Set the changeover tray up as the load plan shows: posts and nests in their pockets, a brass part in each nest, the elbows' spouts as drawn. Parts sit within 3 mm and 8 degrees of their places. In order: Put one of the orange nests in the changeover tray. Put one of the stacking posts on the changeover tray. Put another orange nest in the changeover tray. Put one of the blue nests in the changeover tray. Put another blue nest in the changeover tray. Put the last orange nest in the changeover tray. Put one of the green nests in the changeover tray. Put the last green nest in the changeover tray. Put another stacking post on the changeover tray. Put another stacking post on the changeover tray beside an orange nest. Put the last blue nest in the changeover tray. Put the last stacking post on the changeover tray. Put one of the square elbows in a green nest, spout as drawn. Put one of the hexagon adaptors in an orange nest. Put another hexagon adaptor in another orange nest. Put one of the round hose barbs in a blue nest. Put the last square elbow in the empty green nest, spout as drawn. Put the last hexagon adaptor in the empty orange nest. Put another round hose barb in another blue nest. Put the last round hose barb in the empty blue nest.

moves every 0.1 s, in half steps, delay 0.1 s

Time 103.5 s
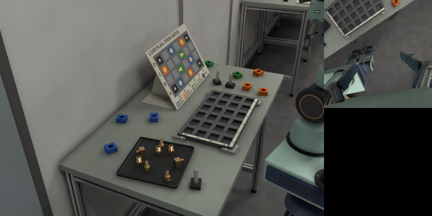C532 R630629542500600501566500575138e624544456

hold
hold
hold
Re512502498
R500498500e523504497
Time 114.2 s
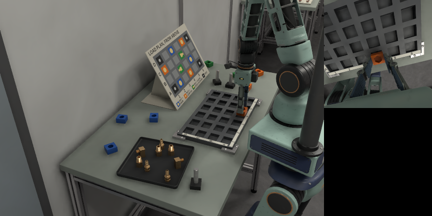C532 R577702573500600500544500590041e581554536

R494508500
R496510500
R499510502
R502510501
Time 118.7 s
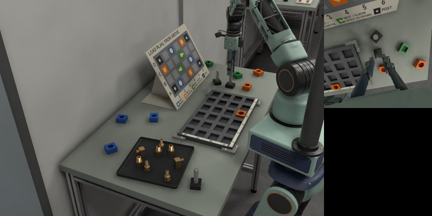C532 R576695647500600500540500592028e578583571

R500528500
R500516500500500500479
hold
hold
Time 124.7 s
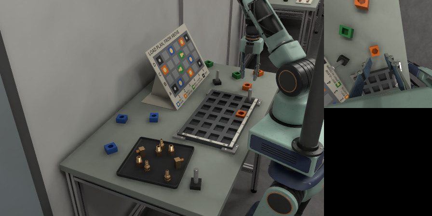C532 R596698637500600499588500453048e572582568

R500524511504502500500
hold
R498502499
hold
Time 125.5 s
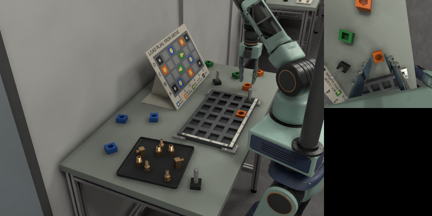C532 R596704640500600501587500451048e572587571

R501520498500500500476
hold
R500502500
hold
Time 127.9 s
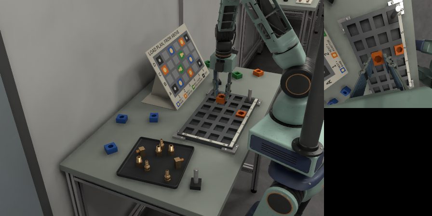C532 R555694581501600501589500454035e559559523

R432508392
R434512394
R439516397
R449518409497498501500
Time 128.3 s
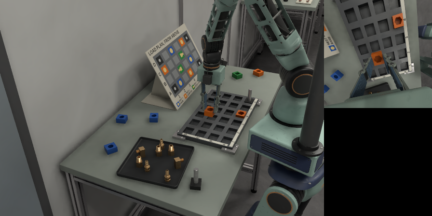C532 R540696558500600501589500455035e558556508

R460522429
R475524457
R489520480
R498512495
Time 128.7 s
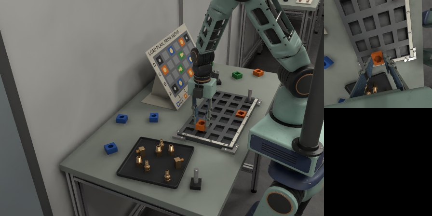C532 R531700542500600500590500456035e555558500

R500504500500500500500
hold
hold
R500500500
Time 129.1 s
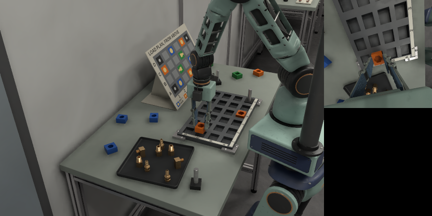C532 R531702541500600500590500456035e554559501

R500500496
R499500491
R499500491502500501500
R500504496
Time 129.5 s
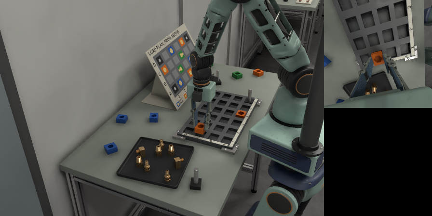C532 R531702540500600500590500456035e554558500

R501508498
R501510498
R500510500
R500510500
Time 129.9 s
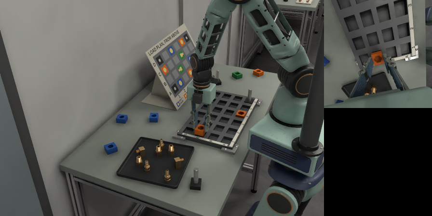C532 R531704539500600501590500456035e553559500

R500510500
R500510500
R500510500
R500510500
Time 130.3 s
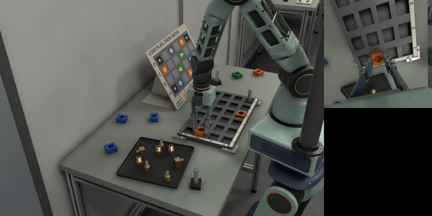C532 R531706539500600501590500456035e552560501

R500510500
R500510500
R500508500
hold
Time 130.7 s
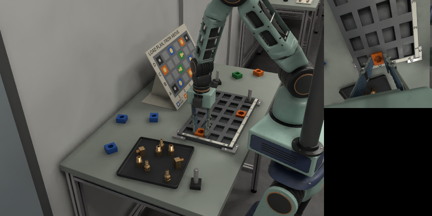C532 R531708539500600501590500456035e550561503

hold
R500500500
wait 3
R500500500500500500510
R500500500500500500507
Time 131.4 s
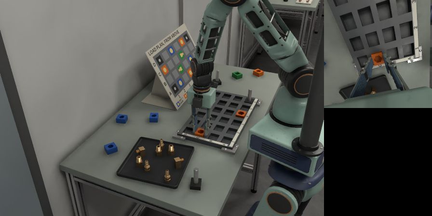C532 R531708539500600501590501456035e550561503

hold
hold
R498498499
R496484498
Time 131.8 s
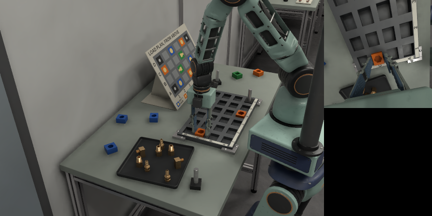C532 R531708539500600501590501456042e550561503

R486470496500498500500
R453460489500492500500
R418458479500486500500
R392468472500480500500
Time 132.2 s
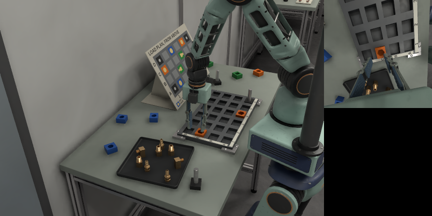C532 R524701537499600500592501460042e553560498

R380478470500472500500
R376490470500466500500
R374496469500460500512
R374502469498454499500
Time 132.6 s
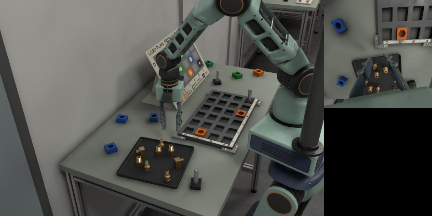C532 R498696531500600501598500481042e547565491

R375504472497452501500
R377508477499450502500e448558504
R374510476499448502500e445566507
R376516474499450502500e444574514
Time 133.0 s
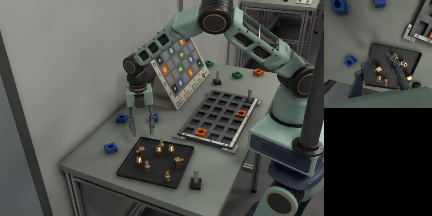C532 R471697525501600501598499518054e535577491

R382520477497456503500e446582521
R399524482498466504500
R420526488498478504500
R452526491498488504500
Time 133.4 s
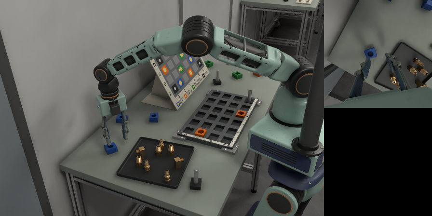C532 R447701520501600501589499546054e523595494

R477522497
R494512500
hold
hold
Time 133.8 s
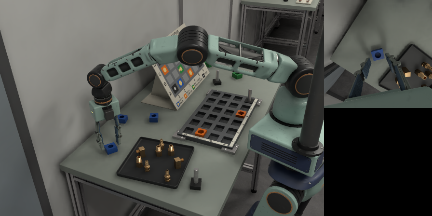C532 R442704519500600500587500549054e520603496

R499500502500500500500
hold
R500500500
R499502502
R497508507
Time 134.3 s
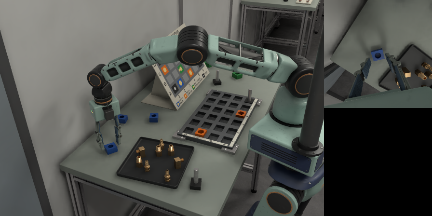C532 R442704519500600500587500549054e520603496

R496514514500502500500
R498518510
R498514504500500500476
R500508500
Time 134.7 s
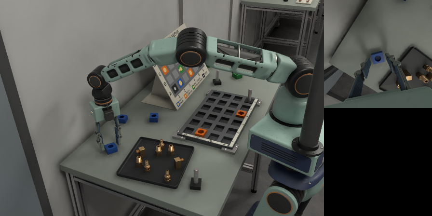C532 R442707521500600500588500548054e519605498

hold
hold
R500498500
R504486502
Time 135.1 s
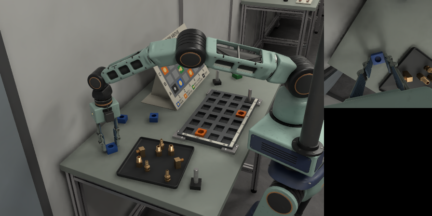C532 R442708521500600500588500548041e519606498

R514472508
R543464527500494500500
R575466544500490500500
R597472558500486500500
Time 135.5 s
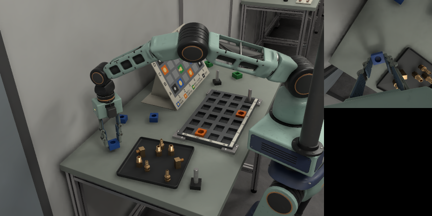C532 R446703524500600501587500550041e521599498

R608480564499482497500
R609486565499478497500
R611488566499476497500
R612488564501476498500e545446532
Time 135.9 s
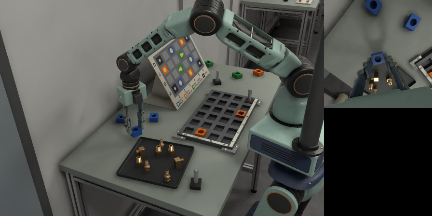C532 R468699537499600500579501561041e532580504

R613490567501474498500e547452533
R612492564499474497500
R612494564499474497500
R613496567501476498500
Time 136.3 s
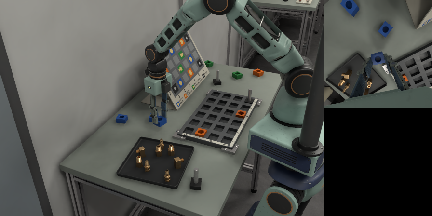C532 R493697551499600500565501576041e543568512

R612498564501478498500
R610502563499478497500
R605506561499482497500
R590516550501488498500
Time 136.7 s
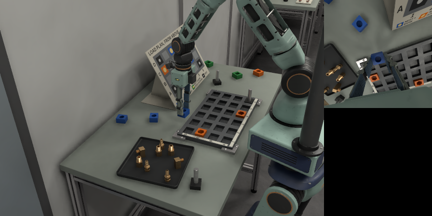C532 R517697566499600500551500586041e554562523

R570522540501492498500
R540524523501494498500
R516522509
R504514502
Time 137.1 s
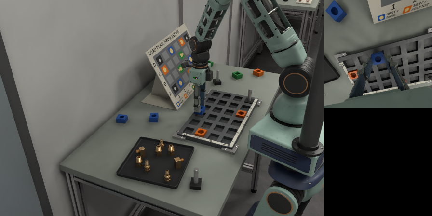C532 R532701575500600500544500590041e559562531

R500504500
hold
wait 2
R499502502
R500504504
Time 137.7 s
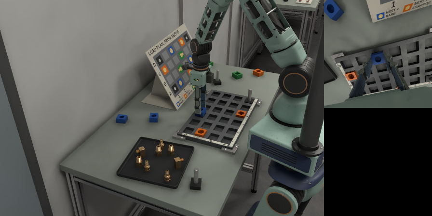C532 R533703575500600500544500590041e558562532

R501506503
R500508500
R500510500
R500510500
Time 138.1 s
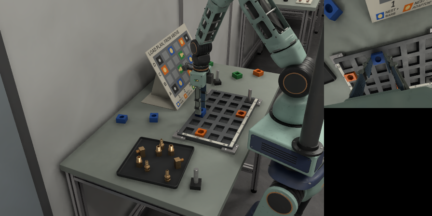C532 R533704576500600500544500590041e557563533

R500508500e493506501
R500508500e493506501
R500510500e494506504
R500510500e496506505
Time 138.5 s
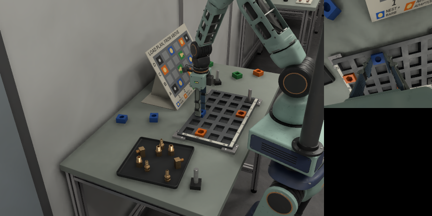C532 R533706576500600500544500590041e556565534

Re498502504
hold
hold
R500500500
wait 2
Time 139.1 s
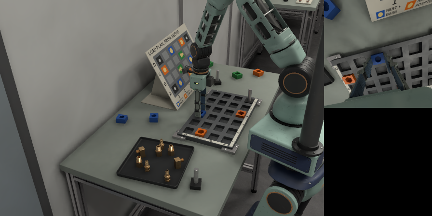C532 R533707576500600500544500590041e556565534

hold
hold
R500500500500500500510
R500500500500500500507
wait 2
